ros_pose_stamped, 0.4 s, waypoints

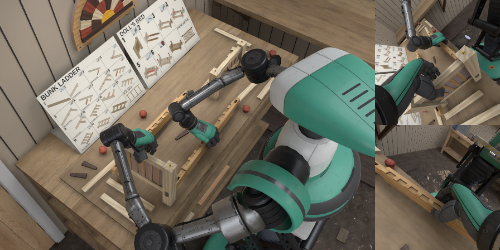R 366 -89 73, -1 -20 -98, -97 -25 6, 18, tips 17 31 124, 21 65 125, 3 62 126, -12 59 121, -27 59 109. L 452 187 226, -1 10 -99, 11 99 10, 36, tips 15 -21 124, 21 -72 125, 4 -72 125, -12 -74 121, -27 -78 110. Base. Camera -42 623 1320, 34 -47 -82, -81 -58 0
right_pose: {position: {x: 0.3658, y: -0.0890, z: 0.0726}, orientation: {x: 0.789, y: -0.606, z: 0.059, w: 0.085}}
right_gripper: {position: 0.0179}
right_thumb: {thumb_x: 0.0169, thumb_y: 0.0307, thumb_z: 0.1240}
right_index: {index_x: 0.0207, index_y: 0.0650, index_z: 0.1252}
right_middle: {middle_x: 0.0034, middle_y: 0.0621, middle_z: 0.1259}
right_ring: {ring_x: -0.0123, ring_y: 0.0593, ring_z: 0.1213}
right_little: {little_x: -0.0274, little_y: 0.0590, little_z: 0.1092}
left_pose: {position: {x: 0.4523, y: 0.1872, z: 0.2262}, orientation: {x: -0.054, y: -0.997, z: -0.052, w: 0.006}}
left_gripper: {position: 0.0357}
left_thumb: {thumb_x: 0.0151, thumb_y: -0.0209, thumb_z: 0.1242}
left_index: {index_x: 0.0210, index_y: -0.0716, index_z: 0.1254}
left_middle: {middle_x: 0.0039, middle_y: -0.0717, middle_z: 0.1252}
left_ring: {ring_x: -0.0123, ring_y: -0.0736, ring_z: 0.1212}
left_little: {little_x: -0.0275, little_y: -0.0777, little_z: 0.1095}
base: {forward: 0.0000, left: 0.0000, turn_left: 0.000}

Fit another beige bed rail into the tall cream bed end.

right_pose: {position: {x: 0.3657, y: -0.0890, z: 0.0733}, orientation: {x: 0.789, y: -0.606, z: 0.058, w: 0.083}}
right_gripper: {position: 0.0034}
right_thumb: {thumb_x: 0.0182, thumb_y: 0.0591, thumb_z: 0.1122}
right_index: {index_x: 0.0201, index_y: 0.0497, index_z: 0.1212}
right_middle: {middle_x: 0.0042, middle_y: 0.0516, middle_z: 0.1214}
right_ring: {ring_x: -0.0121, ring_y: 0.0551, ring_z: 0.1200}
right_little: {little_x: -0.0270, little_y: 0.0589, little_z: 0.1091}
left_pose: {position: {x: 0.4526, y: 0.1875, z: 0.2251}, orientation: {x: -0.054, y: -0.997, z: -0.052, w: 0.005}}
left_gripper: {position: 0.0235}
left_thumb: {thumb_x: 0.0151, thumb_y: -0.0252, thumb_z: 0.1242}
left_index: {index_x: 0.0210, index_y: -0.0636, index_z: 0.1254}
left_middle: {middle_x: 0.0039, middle_y: -0.0637, middle_z: 0.1252}
left_ring: {ring_x: -0.0123, ring_y: -0.0672, ring_z: 0.1212}
left_little: {little_x: -0.0275, little_y: -0.0722, little_z: 0.1095}
base: {forward: 0.0001, left: 0.0000, turn_left: 0.000}
